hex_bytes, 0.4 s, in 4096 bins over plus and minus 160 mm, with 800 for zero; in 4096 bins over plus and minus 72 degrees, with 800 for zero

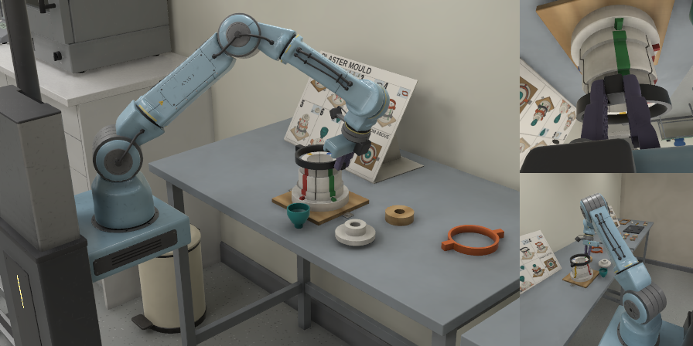R 181 726 1678, -23 93 29, -77 0 -63, 15. Base. Camera 1714, -2 41 91, 100 4 0

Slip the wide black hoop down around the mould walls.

89880196E800800800FFF800800800
